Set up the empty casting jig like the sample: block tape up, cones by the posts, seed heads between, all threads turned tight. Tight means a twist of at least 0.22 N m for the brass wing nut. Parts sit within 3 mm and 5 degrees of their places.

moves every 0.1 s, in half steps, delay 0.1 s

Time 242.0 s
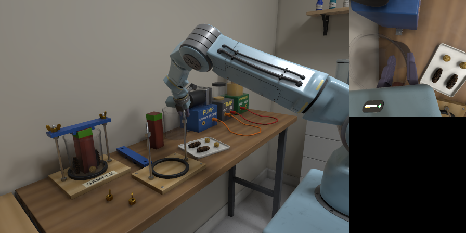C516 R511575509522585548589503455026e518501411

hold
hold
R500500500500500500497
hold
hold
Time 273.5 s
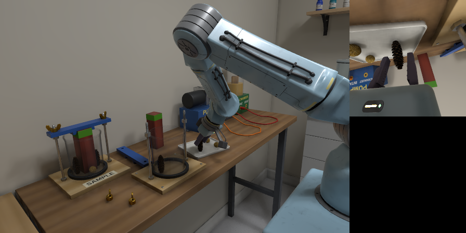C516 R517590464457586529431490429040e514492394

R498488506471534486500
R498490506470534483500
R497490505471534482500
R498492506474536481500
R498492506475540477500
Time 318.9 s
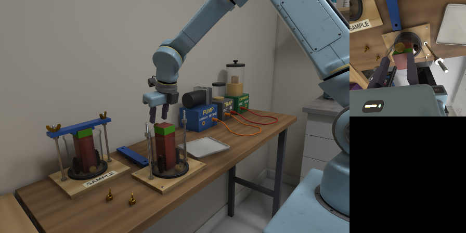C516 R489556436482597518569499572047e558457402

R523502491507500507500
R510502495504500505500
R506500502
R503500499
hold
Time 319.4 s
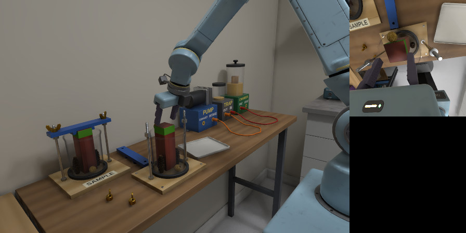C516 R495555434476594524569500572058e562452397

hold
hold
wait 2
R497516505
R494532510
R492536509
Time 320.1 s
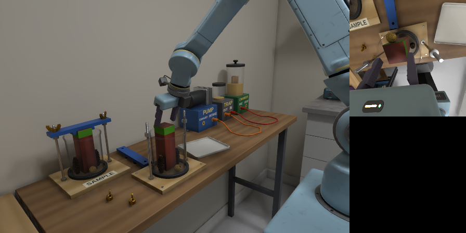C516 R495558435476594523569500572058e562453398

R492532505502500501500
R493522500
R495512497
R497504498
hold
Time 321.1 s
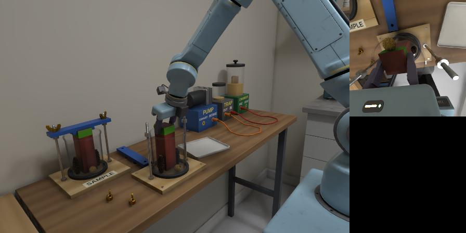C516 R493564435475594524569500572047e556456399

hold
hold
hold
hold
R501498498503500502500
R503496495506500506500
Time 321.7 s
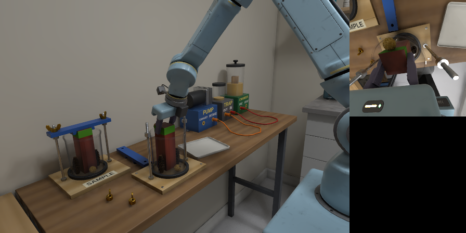C516 R493564435475594524569500572046e556456399

R503496492506500506500
R504496493506500506500
R505496496504500505500
R506496494502500504500
R505498496502500504500
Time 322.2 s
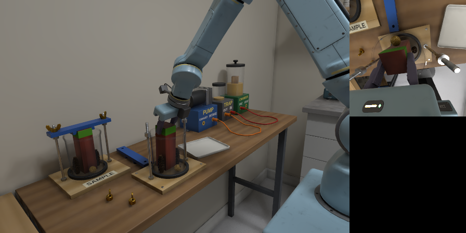C516 R494564434471591529569499572046e555455394

R504500493504500505500
R504498493503500502500
R503496495
R504498498
R504500498
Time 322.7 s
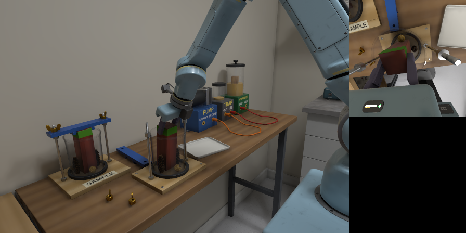C516 R495563433469590531569499572046e554454390

R503498495
R505498496
R504498498
R504498498
hold
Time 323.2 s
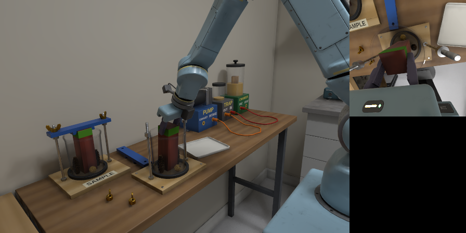C516 R496563432469590531569499572046e554453389

R502500497
R500502500497500498500
R498500503493500493500
R496500510489500491500
R495500508489500491500
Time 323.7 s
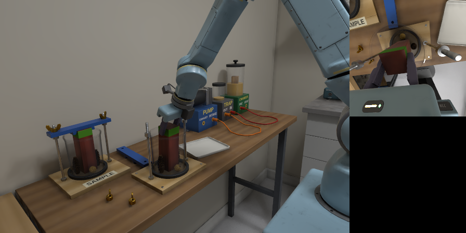C516 R496564432471591529569499572046e556453392

hold
hold
R499498497
hold
hold
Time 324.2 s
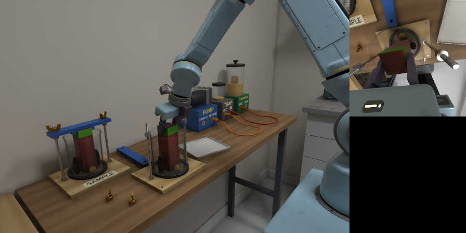C516 R495564433475594524569500572046e557455398

R496498502500504500500
R495500504500508500500
R496500502
R498498503
hold
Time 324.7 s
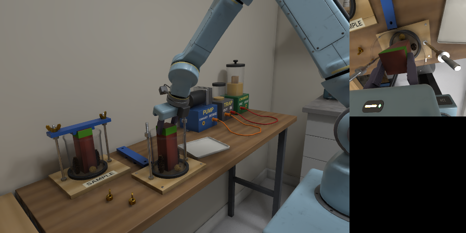C516 R494564434476594525572499570046e556455397

R499500502
R499500502
R499498502
R499498502
R499498502
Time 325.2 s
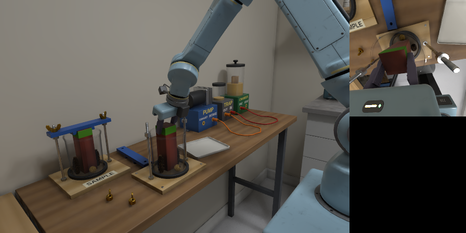C516 R494564434476594525572499570046e556456398

R496498502501492503500
R496498502501486503500
R498498499502490501500
R502496497
R504486493501504503500
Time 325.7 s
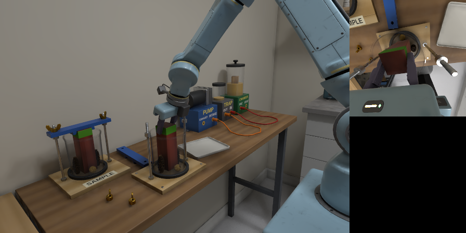C516 R494564434475594524567499574046e557456400

R509476494499506502500
R505470496500504500500
R496474502500502500500
R486484515
R479494522
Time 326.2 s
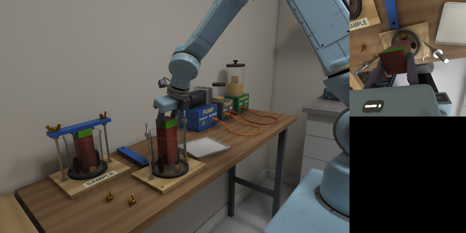C516 R494558434475594525569500572046e560453397

R483502515
R493506507
R499506502
R500506500
R501504498
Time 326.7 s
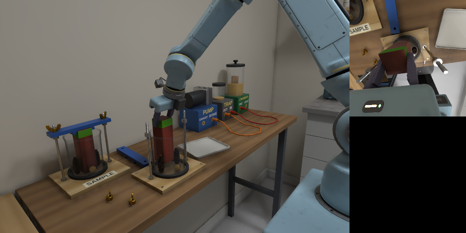C516 R491559437475594525569500572046e559455400

R502502497
R503502495
R505502496
R505502496
R504500498
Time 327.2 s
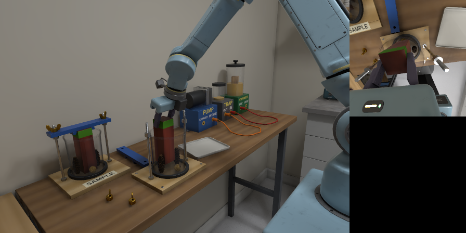C516 R492559436474593525569500572046e559455399

R502494497
R502490497
R508490491
R516496486
R513500487
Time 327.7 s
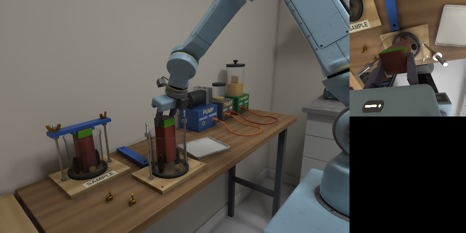C516 R494558434475594525569500572046e560454398

R508500491
hold
hold
hold
hold
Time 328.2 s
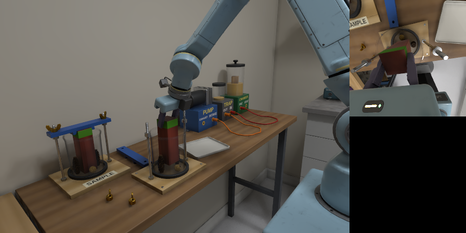C516 R495558433475594525569499572046e561453396

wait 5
R501502498
R501508498
R501522498
R500530500498498499500
R500520500498494499500
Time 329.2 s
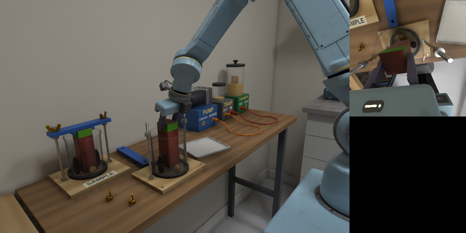C516 R495562433475594525569499572046e560454397

R499508502500490500500
R499500502500488500500
R499500502500488500500
R498500503
R496500502
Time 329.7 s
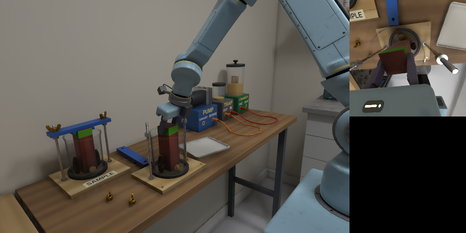C516 R495564433473594522562499578046e559455400

R493500503500498500500
R495498504
R495498504
R495498504
R496498502
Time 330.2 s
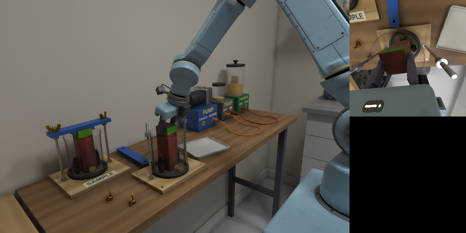C516 R493564434473594522561499579046e559456402

R496498502499502502500
R499498502499508502500
R502498501502514501500
R502498501502518501500
R502498501502518501500
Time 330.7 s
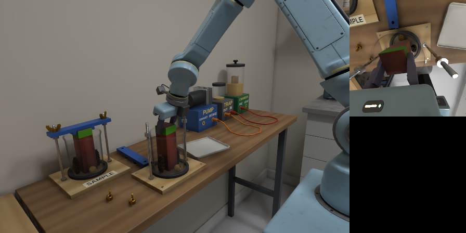C516 R493564434475594523567499574046e558456401

R503498502501518503500
R503498499502516504500
R503498499503510502500
R502496497502502501500
R502492497502494501500
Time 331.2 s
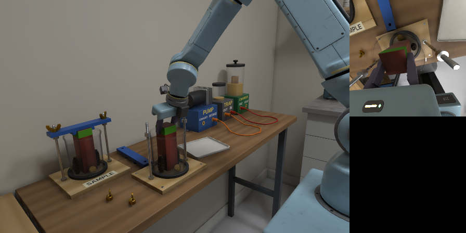C516 R494564434478594526576499565046e555456397

R502486497502490501500
R501484498500488500500
R500484500499490502500
R499480502499494502500
R496478502
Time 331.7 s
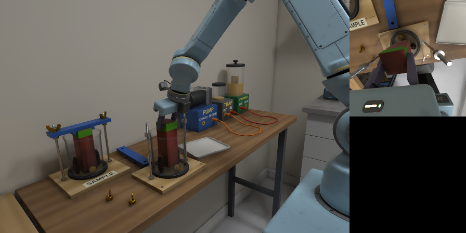C516 R494560434475594525570500572046e559454398

R487484513
R480494520
R483502515
R493506507
R499506502
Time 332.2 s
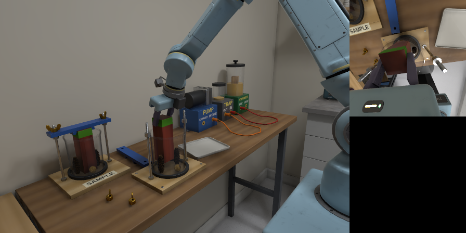C516 R491558437475594524569500572046e559455400

R500506500
R501504498
R502500497
R505500496
R505500496
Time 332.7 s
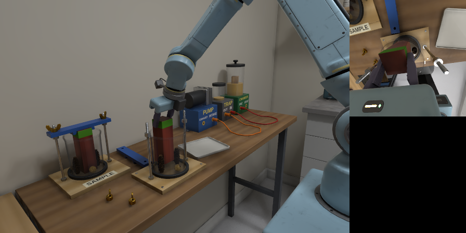C516 R491559437475594524569500572046e559456400

R505500496
R503498495
R502494497
R502488497
R510490492
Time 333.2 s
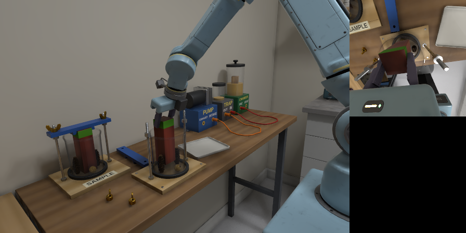C516 R492559436475594524569500572046e559455400

R517496485500500500500
R514500485
R508500491
hold
hold
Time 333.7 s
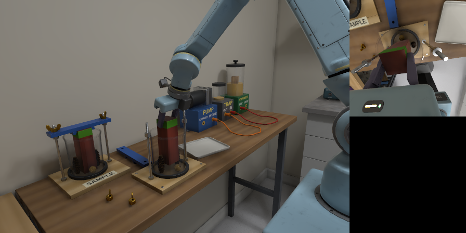C516 R495558433475594524569499572046e561453397

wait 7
R501502498
R502508497
R502522497
R501530498500498500500
R500522500500490500500
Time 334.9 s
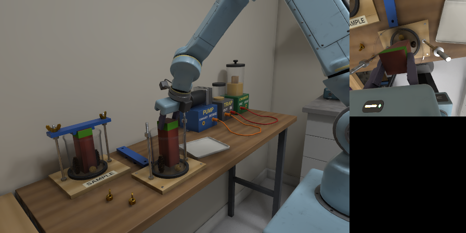C516 R495560433475594524569499572046e560454397

R500510500500482500500
R499500502500480500500
R496498502500482500500
R495498504499488502500
R495500504
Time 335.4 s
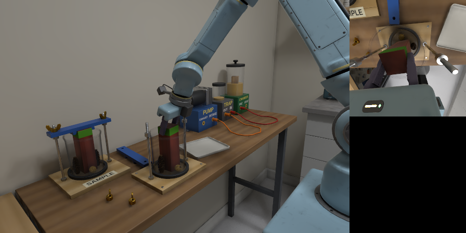C516 R495564433472594521558499581046e560456402

R495500504500500500500
R493498503
R493498503
R495498504
R495498504
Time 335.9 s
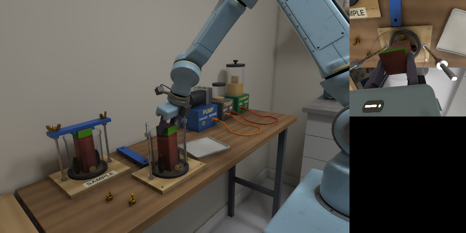C516 R493564434472594520557499582046e560456404

R495498504500502500500
R498498503500510500500
R502498501501516503500e485494476
R503498499501520503500
R503498499502522501500
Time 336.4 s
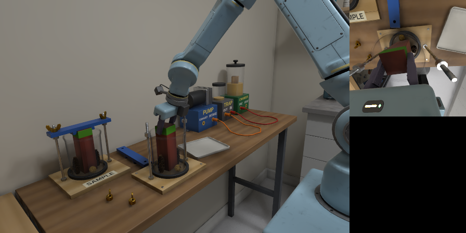C516 R493564435474594521562500579046e558457402

R503498502502522501500
R503498502503520502500
R504498500502520504500
R503498499501520503500
R503498499
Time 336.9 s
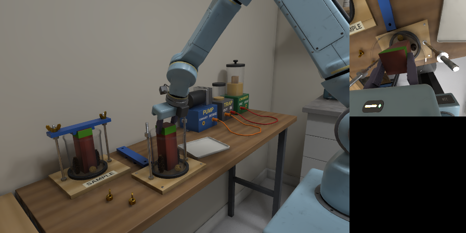C516 R494564434478594526575499567046e555455397

R502496497502500501500
R502492497503490502500
R501486498502484501500
R499484497500482500500
R498484499500484500500
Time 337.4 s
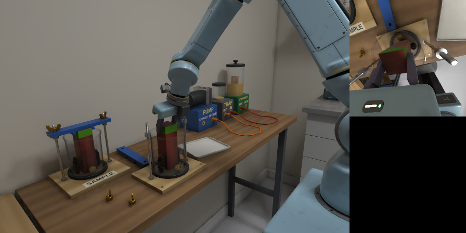C516 R495562434477594527575499566046e556454396

R497480501500490500500
R495478504
R488484511
R480494520
R484502518
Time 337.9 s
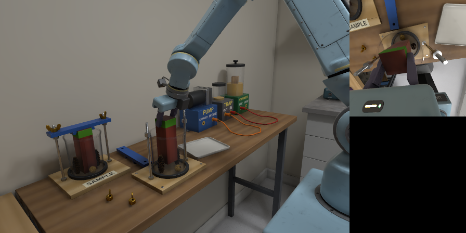C516 R493558435475594525569499572046e560454398

R493506507
R497506501
R500506500
R503504499
R504500498
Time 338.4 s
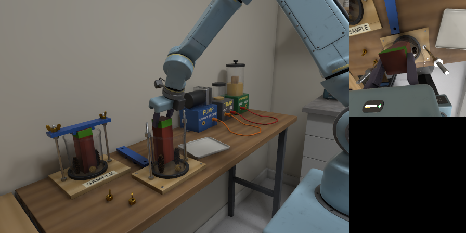C516 R491559437475594525569499572046e558455400

R503500495
R505500496
R505500496
R505500496
R505494496
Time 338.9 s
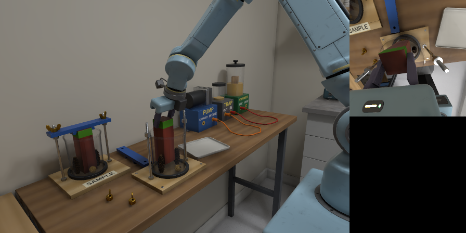C516 R492559436475593525569499572046e558455399

R505490496
R508492491
R513496487
R513498487
R508498491
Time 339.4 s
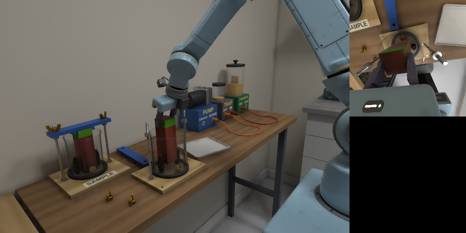C516 R494558434476594525569499572046e560453397

hold
hold
hold
hold
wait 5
R500504500499498502500
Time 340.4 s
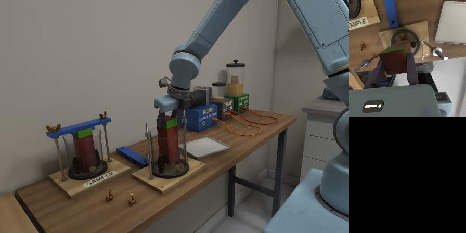C516 R495558433475594525569499572046e561453396

R499510502
R499522502
R497528501500498500500
R495522504500492500500
R492510505500486500500
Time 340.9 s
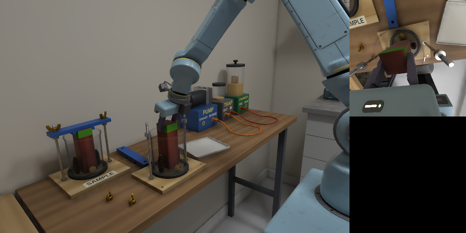C516 R495562433475594524568499573046e558455398

R494502506500488500500
R495498504
R496498502
R496498502499502502500
R501498503501510503500
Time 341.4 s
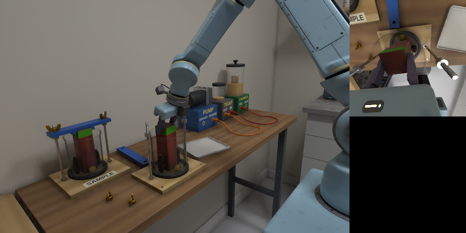C516 R493564434474594522563499578046e558456401

R502498501501518503500
R503498499502520501500
R504498500503518502500
R504496498
R502494497
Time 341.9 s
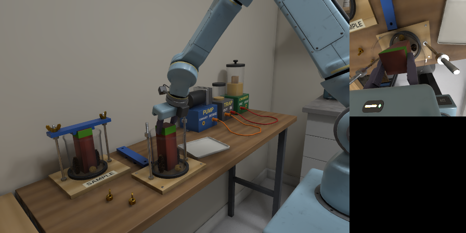C516 R494564434477594525573500569046e556456398

R502486497502494501500
R502476497500486500500
R501470498
R498474503
R486486510
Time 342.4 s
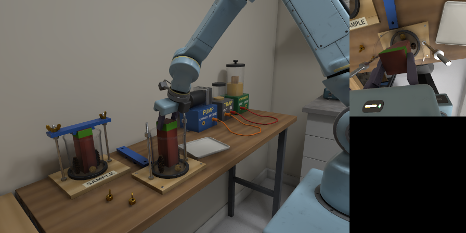C516 R494559434475594525569499572046e560454397

R480494520
R484502518
R493506507
R497506501
R500506500
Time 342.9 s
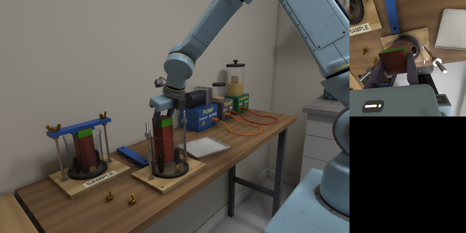C516 R491558437475594525569499572046e559455400

R501504498
R504500498
R503500495
R505500496
R505500496
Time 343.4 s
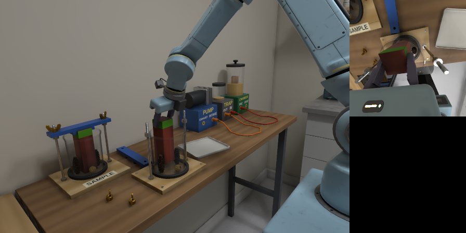C516 R491559437475594525569500572046e558455400

R505498496
R502494497
R502488497
R508490491
R516496486
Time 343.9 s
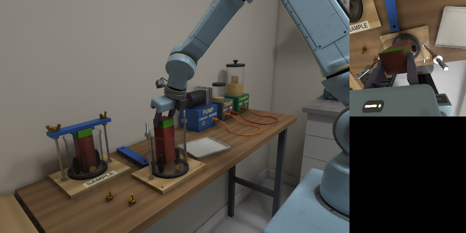C516 R492559436475594525569499572046e559454399

R514500485
R508500491
hold
hold
R500498500
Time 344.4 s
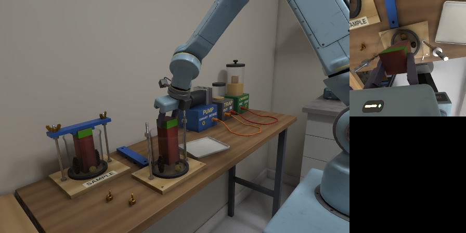C516 R495558433475594525569499572046e561453397

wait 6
R501516498
R501532498499498502500
R500530500
R500518500500500500500
hold
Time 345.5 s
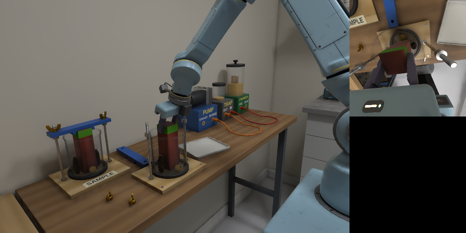C516 R495563433474594524569500573046e558455398

hold
R502500501
hold
R500500500500500500512
hold
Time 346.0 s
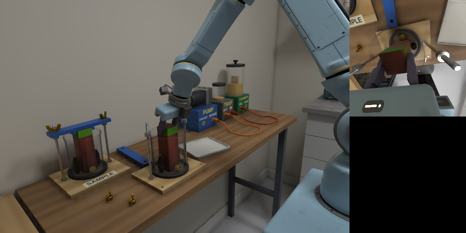C516 R495564433475594524569500573046e557455398

hold
hold
hold
R503500502
R506500506
